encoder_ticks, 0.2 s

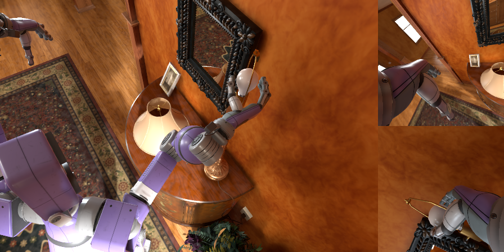R joints 101 17 29 110 -5 -93 68, 404 -483 707, 96 14 26, 14 -99 0, 69, tips 15 5 125, 21 88 126, 4 88 126, -12 89 121. L joints 146 25 -68 52 80 -115 27, 447 193 635, 0 0 -100, -100 0 0, 96, tips 15 12 123, 21 -106 124, 4 -106 125, -13 -107 122. Torso joints 526. Camera -82 -401 1246, 50 8 -87, 20 -98 3
3194,2237,2378,3294,1986,995,2817,69,15,5,125,21,88,126,4,88,126,-12,89,121,3712,2333,1276,2644,2959,738,2352,96,15,12,123,21,-106,124,4,-106,125,-13,-107,122,526

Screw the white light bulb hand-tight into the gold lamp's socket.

3263,2269,2477,3199,2156,906,2756,69,15,5,125,21,89,126,4,89,126,-12,89,121,3711,2333,1276,2643,2959,739,2351,96,15,12,123,21,-106,124,4,-106,125,-13,-107,122,526
